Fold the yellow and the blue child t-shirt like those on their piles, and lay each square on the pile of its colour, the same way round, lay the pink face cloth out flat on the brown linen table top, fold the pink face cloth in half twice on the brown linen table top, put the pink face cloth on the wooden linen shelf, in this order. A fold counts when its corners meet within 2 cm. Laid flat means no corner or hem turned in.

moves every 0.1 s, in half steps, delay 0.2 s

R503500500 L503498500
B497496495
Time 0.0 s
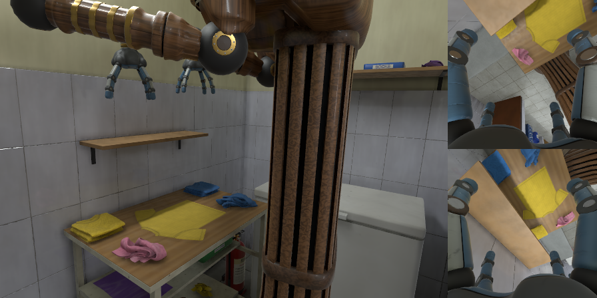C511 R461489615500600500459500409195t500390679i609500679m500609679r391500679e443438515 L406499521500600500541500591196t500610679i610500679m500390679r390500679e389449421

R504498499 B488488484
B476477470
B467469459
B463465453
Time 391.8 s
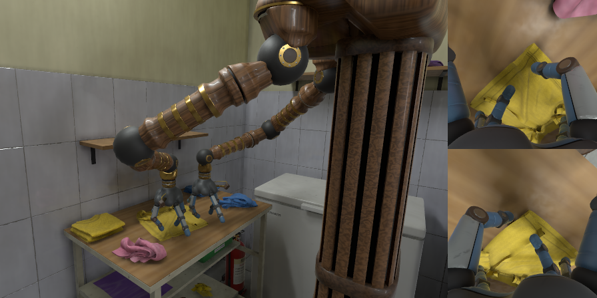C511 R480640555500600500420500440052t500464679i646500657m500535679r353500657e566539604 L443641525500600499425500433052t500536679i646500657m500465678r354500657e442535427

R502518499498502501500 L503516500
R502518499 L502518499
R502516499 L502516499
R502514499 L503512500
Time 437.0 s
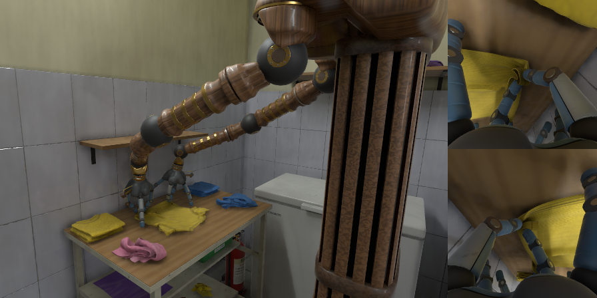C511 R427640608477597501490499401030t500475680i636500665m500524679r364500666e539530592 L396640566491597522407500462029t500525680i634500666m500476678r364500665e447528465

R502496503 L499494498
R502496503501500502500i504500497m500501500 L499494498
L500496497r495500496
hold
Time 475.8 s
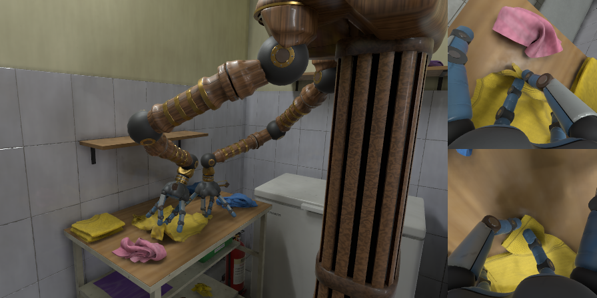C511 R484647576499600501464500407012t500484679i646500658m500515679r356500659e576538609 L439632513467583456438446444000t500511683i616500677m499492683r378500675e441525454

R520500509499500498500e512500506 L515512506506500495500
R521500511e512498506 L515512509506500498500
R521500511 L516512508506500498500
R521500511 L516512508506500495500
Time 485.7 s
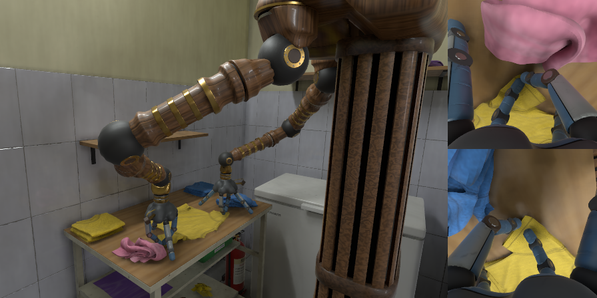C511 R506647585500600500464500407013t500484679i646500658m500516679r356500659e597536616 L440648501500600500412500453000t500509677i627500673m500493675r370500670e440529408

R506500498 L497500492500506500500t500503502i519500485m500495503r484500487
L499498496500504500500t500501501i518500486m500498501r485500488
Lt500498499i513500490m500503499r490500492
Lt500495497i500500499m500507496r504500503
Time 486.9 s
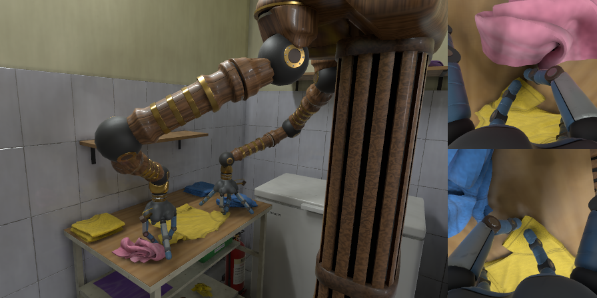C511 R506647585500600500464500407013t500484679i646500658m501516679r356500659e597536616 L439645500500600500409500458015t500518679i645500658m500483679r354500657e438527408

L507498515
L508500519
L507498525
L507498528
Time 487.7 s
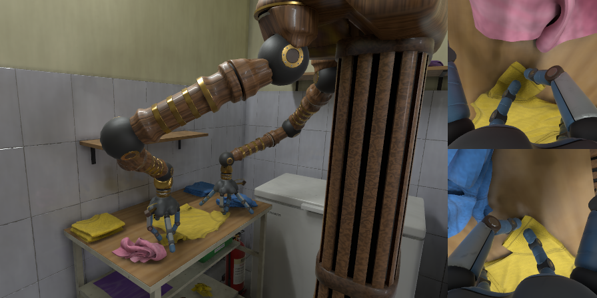C511 R506647585500600500464500407012t500484679i646500658m500516679r356500659e597536616 L441645510500600499409500459016t500518679i646500657m500483679r354500657e438528417

L506500513
L503504508
L502508503
L501512502
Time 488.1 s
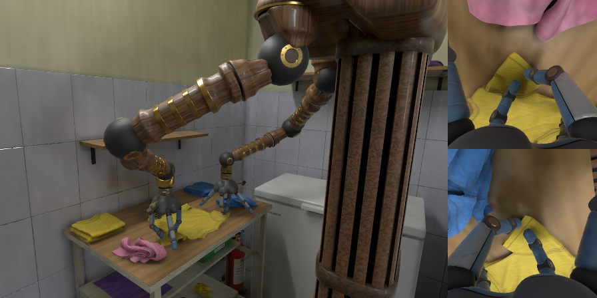C511 R506647585500600500464500407013t500484679i646500658m500516679r356500659e597536616 L442645514500600499409500459016t500518679i646500657m500483679r354500657e438529420

L502512499
L500506497
Rm499501500
L502500499
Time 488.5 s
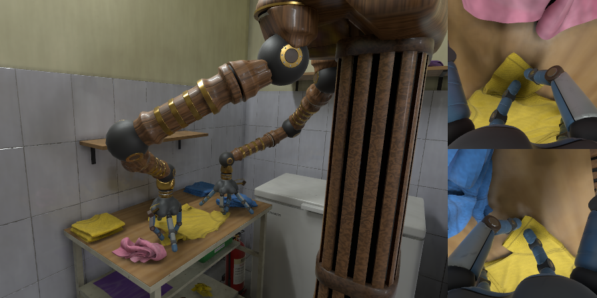C511 R506647585500600500464500407013t500484679i646500658m500516679r356500659e597536616 L442647514500600500409500459016t500518679i646500657m500483679r354500657e439530421

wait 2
Rm500500501 L499500496m500499500
R503498500 L497500492
L494500492
L494500492t500501500m500499500
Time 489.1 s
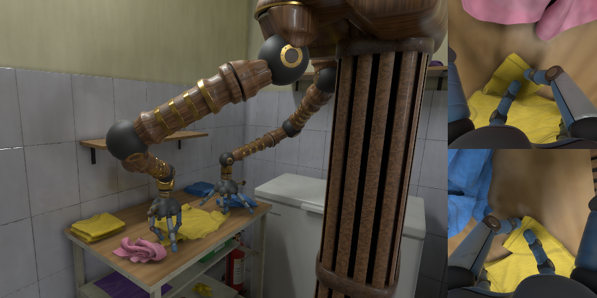C511 R507647585500600500464500407013t500484679i646500658m500516679r356500659e598536616 L441647513500600500409500459015t500517679i646500657m500482679r354500657e439530420

R503500500 L493500491500498500500
L494500489
R503500500 L494500489501498502500
R504500499 L493500491
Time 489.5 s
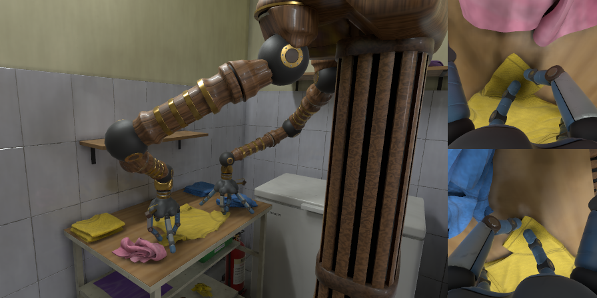C511 R507647585500600500464500407013t500484679i646500658m500516679r356500659e598536616 L440648512500600500409500458016t500517678i646500657m500482679r354500657e439530419

Rm501499500 L493500491
R503500500m501499499 L494500489502498499500
R503500500 L494500489t500502501
R503500500 L494500492
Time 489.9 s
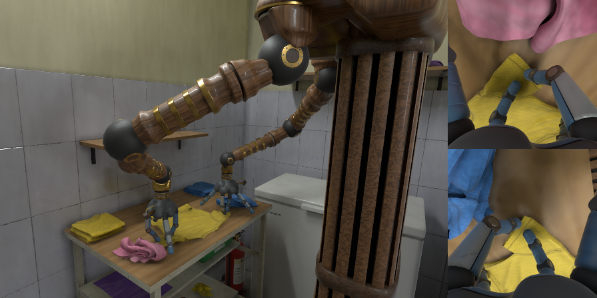C511 R507647585500600500464500407012t500484679i646500658m500516679r356500659e598536616 L438648510500600501410500457016t500517678i646500657m500482679r354500657e439529416

R503500500 L495500494m500501500
L497500492
Rm501500500
Lt500502501m501501500
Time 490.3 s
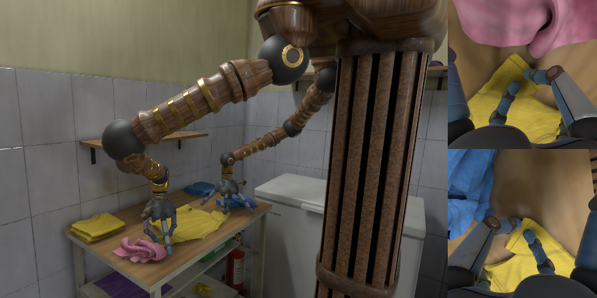C511 R508648586500600500464500407012t500484679i646500658m500515679r356500659e599536616 L437648509500600501410501457016t500517678i646500657m500482679r354500657e439529415

Rm501500500 L502502499498498501500
Lm501501500
L502500499500500500500
Lt500502501
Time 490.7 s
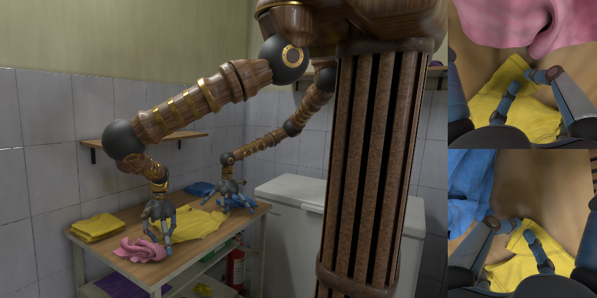C511 R508647586500600500464500407012t500484679i646500658m500516679r356500659e599536616 L437648509500600500410500456016t500518679i646500657m500482679r354500657e439529415

L500502497
R502498499t500496500m501505501 L500500497t500506501m501497500
R502494499t500491500m501512500 L500494497t500513501m501490500
R502488499t500486500m501519500 L502488499t500521500m501482499
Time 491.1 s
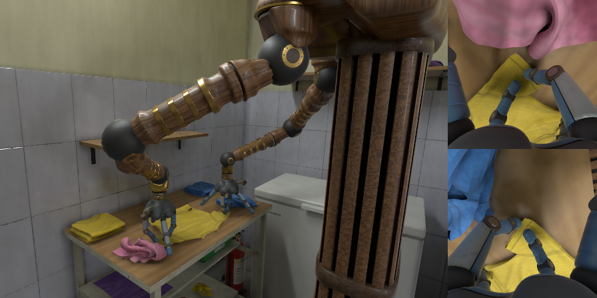C511 R508647586500600500464500407014t500483679i646500658m500516679r356500659e599536616 L437647508500600501410500456017t500519679i646500657m500482679r354500657e439529415

R502484499t500485500m501520499 L503484500t500525499m500479500
R502484499m500511500 L503482500t500517499m499481500
R502484499m499504501 L502480499t500513500m499482501
R502486499m499499501 L502482499t500511500m499483500
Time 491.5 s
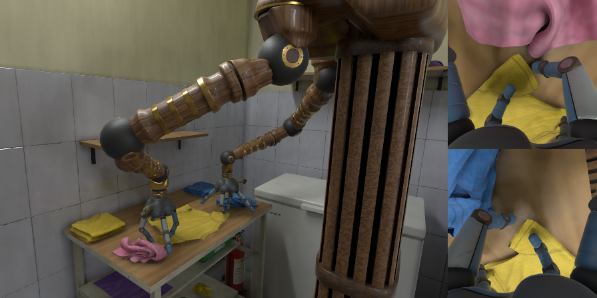C511 R508645586500600500464500407050t500467679i646500658m501536678r356500659e599534617 L437645508500600501410500456063t500545678i646500657m501462678r354500657e438528414

R500490497500502500500 L500484500t500513500m500483500
R499492496500504500500 L498486504500498500500
R496494488500508500500 L496488514
R493496478500510500500 L492488529500496500500
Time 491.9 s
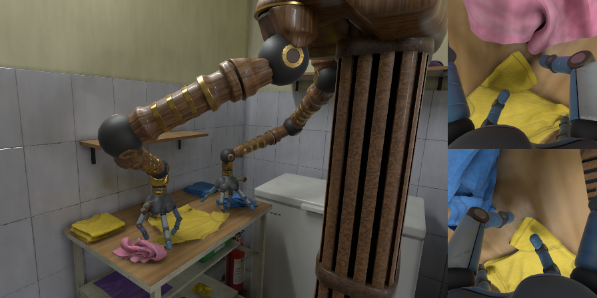C511 R507642585500600500463500407050t500465679i646500658m500535679r356500659e599534617 L436641509500600501410500456096t500558679i646500657m500443679r354500657e437526414

R490496467500512500500 L486488547
R485498458501512502500 L483488559500496500500
R480498452501512502500 L482490570500496500500
R476496447500512500500 L481490579498496501500
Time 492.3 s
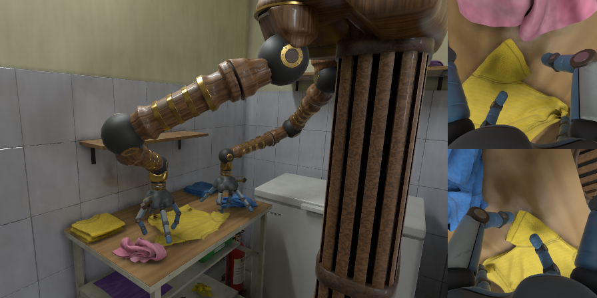C511 R505642579500600500455500411050t500465679i646500658m500535679r356500659e597537615 L433639519500600500412501453100t500560679i646500657m500440679r354500657e437526423

R475496443500512500500 L482490583498496501500
R475498443500512500500 L483492582501496502500
R477500445500512500500 L490494577501496502500
R476498453501512502500e463516479 L496494569501496502500
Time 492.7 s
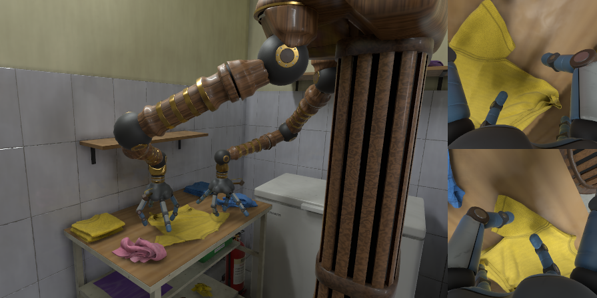C511 R499642567500600500447500415050t500465679i646500658m500535679r356500659e590543610 L429637537501600499413500450100t500560679i646500657m500440679r354500657e438526442

R479498461501512502500 L503496562501496502500
R480500465500510500500 L508498552502496503500
R482502468500510500500 L512500547502496503500
R484502470500510500500 L512502547
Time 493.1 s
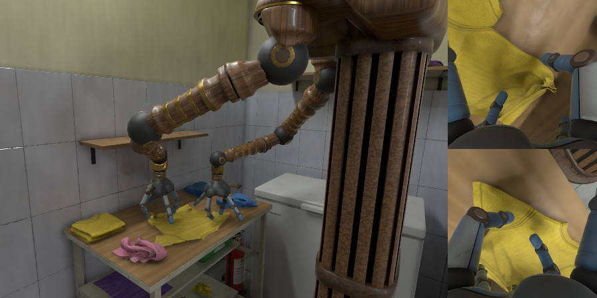C511 R494642558500600500439500421050t500465679i646500658m500535679r356500659e583546605 L429637551500600499415500448100t500560679i646500657m500440679r354500657e442525456

R483504472500508500500 L513504546503498500500
R483506472500508503500 L514506543500496500500
R486506476501508502500 L514506540
R487506477500508500500 L515504539501498502500
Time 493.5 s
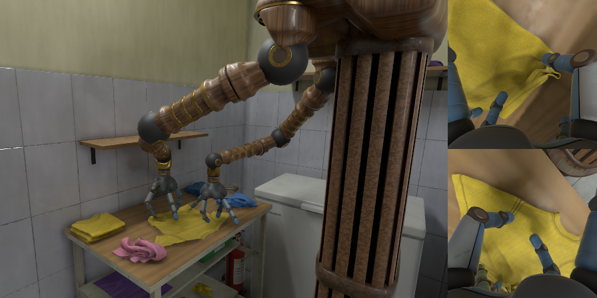C511 R490643552500600500434500425050t500465679i646500658m500535679r356500659e579550601 L431638561500600499416500445100t500560679i646500657m500440679r354500657e447526467

R488506479500508500500 L515506534
R489506480501508502500 L516506530501498502500
R489506483501508502500 L517506528501496502500
R490506485500506500500 L517506525
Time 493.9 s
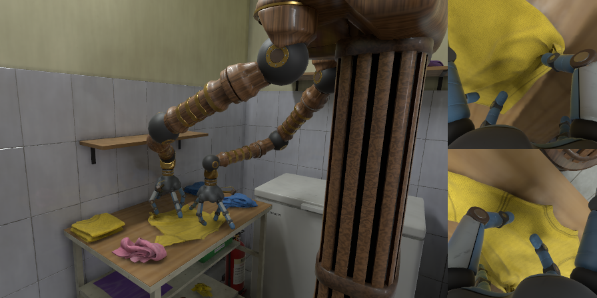C511 R487645548500600500429500430050t500465679i646500658m500535679r356500659e576552597 L434640570500600499417500444100t500560679i646500657m500440679r354500657e452527476

R493504485500506500500 L517506522
R494504489 L514504517
R498502494 L508502507502498499500
hold
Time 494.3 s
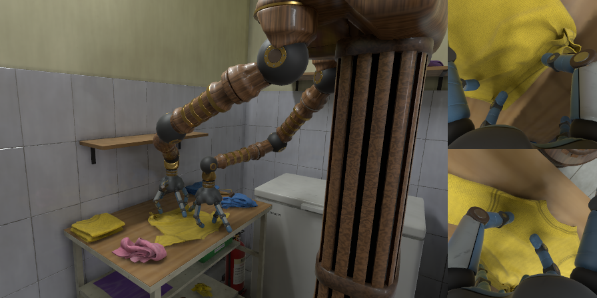C511 R485646545500600500426501433050t500465679i646500658m500535679r356500659e574554595 L437642575500600499418499443100t500560679i646500657m500440679r354500657e457527482

hold
hold
hold
hold
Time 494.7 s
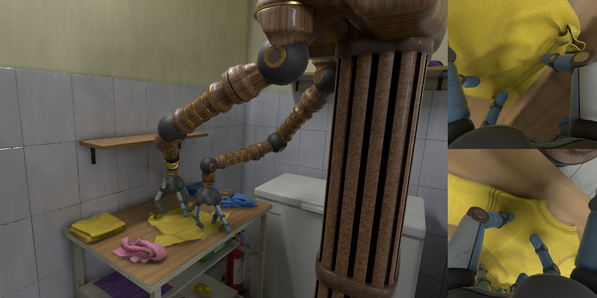C511 R485646545500600500426500433050t500465679i646500658m500535679r356500659e574554595 L437642575500600500418500442100t500560679i646500657m500440679r354500657e457528482

L502496496
hold
L500496497
hold
hold
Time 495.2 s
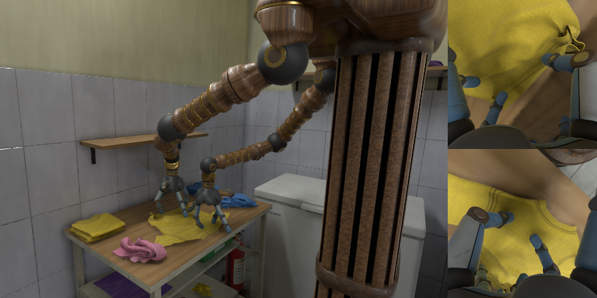C511 R485646545500600500426500433050t500465679i646500658m500535679r356500659e574554595 L437642575500600500418500442100t500560679i646500657m500440679r354500657e457528482

L503500498
R500500497 L503504498
R500502497500502500500 L503506498
L502506496
R502502499 L500508497500500503500
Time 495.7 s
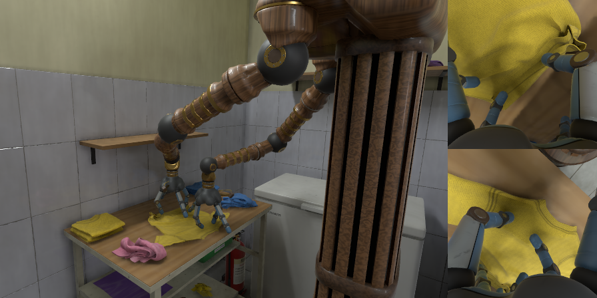C511 R485646545500600500426500433050t500465679i646500658m500535679r356500659e574554595 L437643576500600500418500443100t500560679i646500657m500440679r354500657e457528483

R500502497 L500510497
R500502497 L503508498
R500502497498500501500 L503506498
R502502499 L503506498
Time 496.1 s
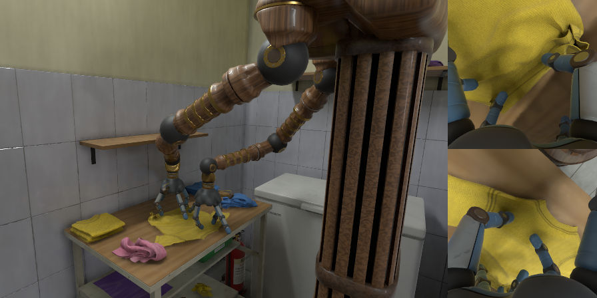C511 R485647545500600500425500433050t500465679i646500658m500535679r356500659e574554594 L437645575499600500418499442100t500560678i646500657m500440679r354500657e459529484

R502502499 L503504498
hold
hold
hold
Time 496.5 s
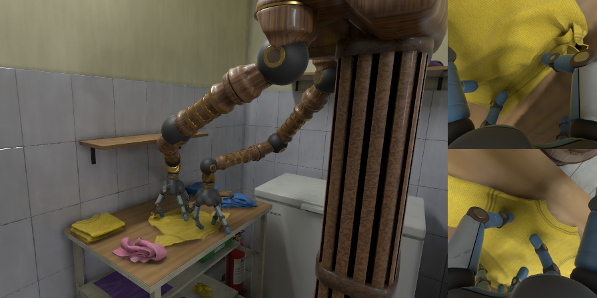C511 R485647545500600500425499433050t500465679i646500658m500535679r356500659e574554594 L438647575499600500418499443100t500560678i646500657m500440679r354500657e460530484

R502500496 L502498496t500500501 B501500500
R505500493 L505498493 B503500500
R509502493 L510500490 B505500500
R513502490e500498503 L514500489 B507500500
R517500486 L517498486 B509500500
R519500485 L518498484 B511500500
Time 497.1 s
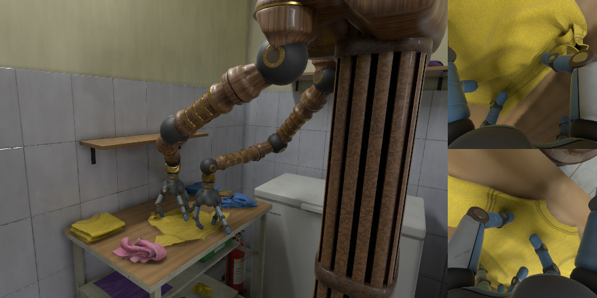C511 R485647545500600500426499433049t500466679i646500658m500535679r356500659e573555596 L438647575499600500418499443100t500560679i646500657m500440679r354500657e457530483

R522500483 L520498484 B513500500
R524500481 L524498481 B514500500
R525502480 L524500479 B515500500
R525502480t500499501 L527500479t500500499 B515500500
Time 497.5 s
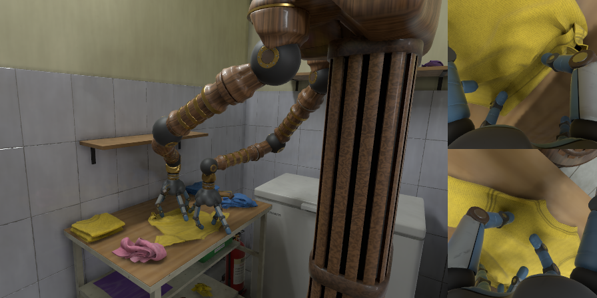C511 R485647545499600500425499433049t500466679i646500658m500535679r356500659e571556599 L438646575499600500418499442100t500560679i646500657m500440679r354500657e449530482

R525500480m501501500 L525498480 B515500500
R525500480 L525498480 B515500500
R525502480 L524498479 B515500500
R524502481t500499500 L524500481 B514500500
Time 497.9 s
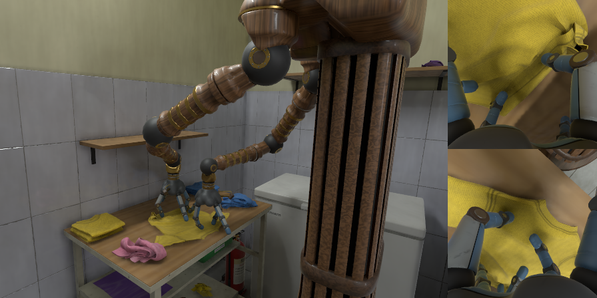C511 R485647545500600500425500433050t500465679i646500658m500535679r356500659e569557603 L438647575499600500418499442100t500560678i646500657m500440679r354500657e441531481

R522502483 L520498484 B512500500
R519502485 L519498485 B511500500
R517500489 L517498486 B509500500
R513500490 L514500489 B507500500
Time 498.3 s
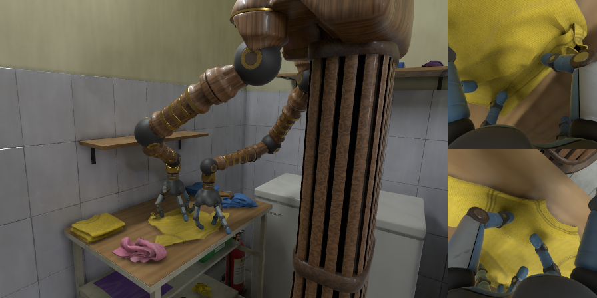C511 R485647544500600500425500433050t500465679i646500658m500535679r356500659e567558606 L438647575499600500418499442100t500559678i646500657m500440679r354500657e435532480

R509500493m499500500 L509498493 B505500500
R506500495 L506498495t500501501 B503500500
hold
hold
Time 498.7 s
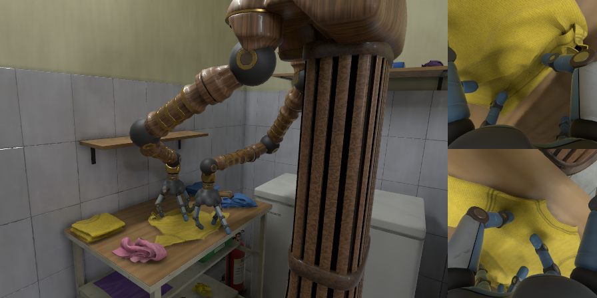C511 R485647545500600500425500433050t500465679i646500658m500535679r356500659e566558607 L438647575499600500418499442100t500559678i646500657m500440679r354500657e433532481

hold
hold
Rm500500501 L497500500
L496500501
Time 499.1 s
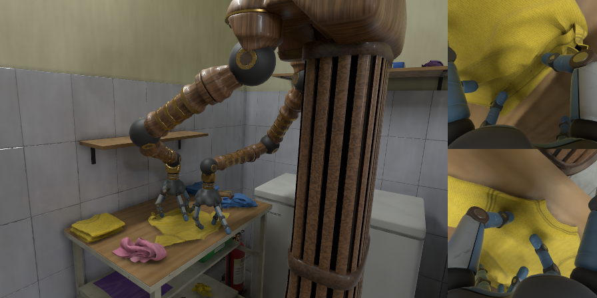C511 R485647545500600500426500433050t500465679i646500658m500535679r356500659e566558607 L438647575499600500418499443101t500560679i646500657m500440679r354500657e433532481

L497500502502500499500
R502502499502500499500 L497500502502498499500
L494500502
L492500506501498502500
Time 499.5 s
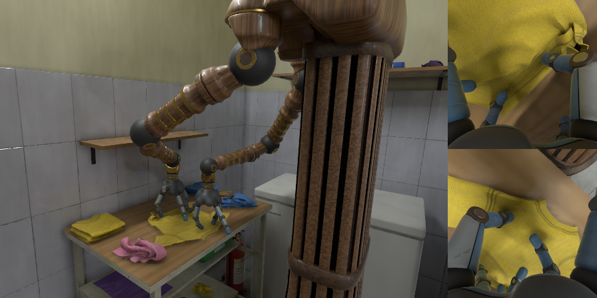C511 R485647545500600500426500433050t500465679i646500658m500535679r356500659e566558607 L437647576500600500418500442100t500560679i646500657m500440679r354500657e433532481

Rm500501500 L491500507501496502500
L491500507503496500500t500500499
L492500509503496500500
L490500510502498503500
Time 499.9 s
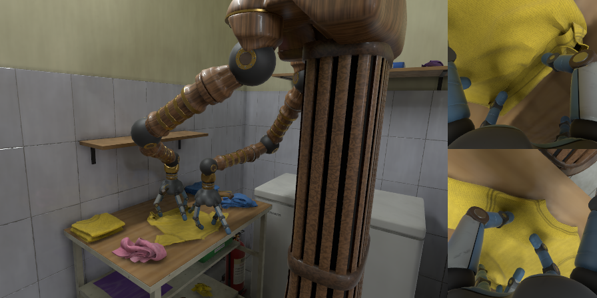C511 R485647544500600500426500433050t500465679i646500658m500535679r356500659e566558607 L435647577499600500420499440100t500560679i646500657m500440679r354500657e434532483

Rt500500501 L490500513502498503500
L488498514501496502500
L487498513501496502500t500500501
L487498513m499500501
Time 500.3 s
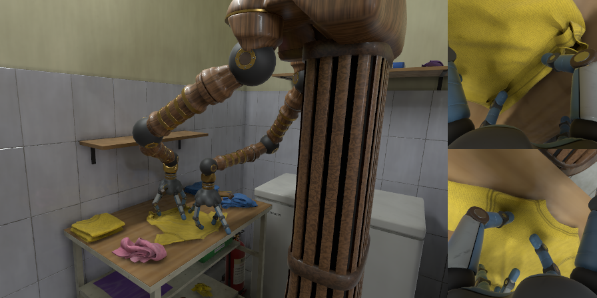C511 R485647545500600500426500433050t500465679i646500658m500535679r356500659e566558607 L432647580498600502421499438100t500560678i646500657m501440679r354500657e435532485

Rt500499500 L488498514503498500500
L488498514504496502500
L487500513m498500500
Rt500499500 L490498510
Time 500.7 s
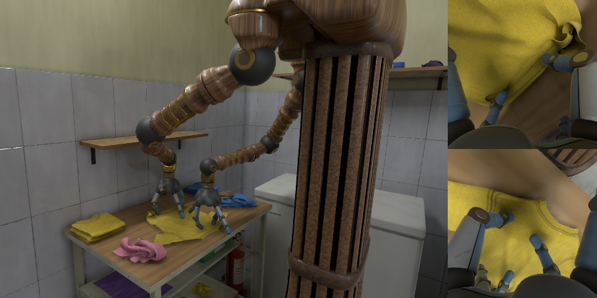C511 R485647545500600500426500433050t500466679i646500658m500535679r356500659e566558607 L429647584497600502423499437100t500560679i646500657m500440679r354500657e437531488

L492498509501498502500
hold
Rt500499500
Rm501500501
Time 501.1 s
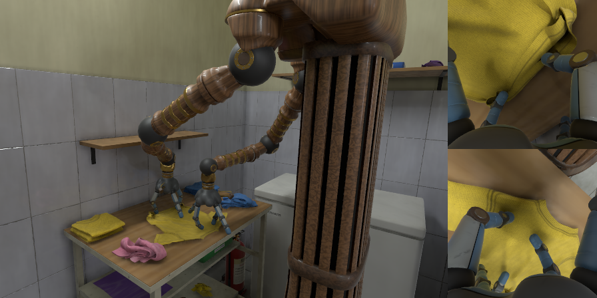C511 R485647545500600500426500433050t500465679i646500658m500535679r356500659e566558607 L427647587496600503424499435100t500560679i646500657m499440679r354500657e438531490

Lm500500499
hold
L498498501m501500500
L497500505
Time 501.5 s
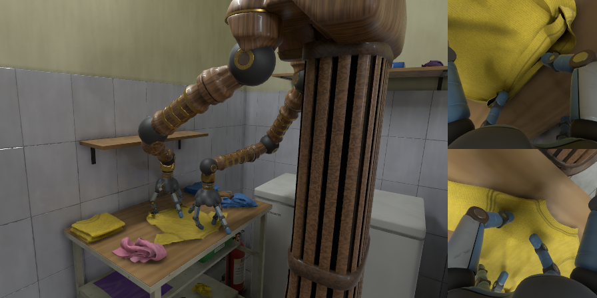C511 R485647545500600500426500433050t500465679i646500658m500534679r356500659e566558607 L427647587496600504424499435100t500560679i646500657m499441678r354500657e438531490

Rm500501500 L493500508
L493498508
L492498509500498503500
L490498510m499499500
